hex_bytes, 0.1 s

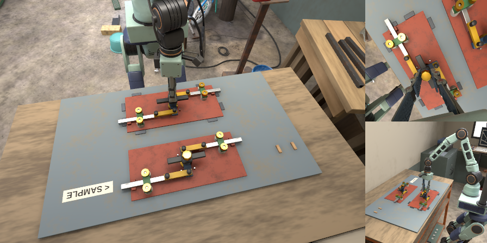R -25 514 437, 0 100 -1, 0 -1 -100, 30. Base. Camera 615, 2 85 52, 100 -2 0

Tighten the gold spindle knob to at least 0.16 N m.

800800800806816ACFDA6800800800
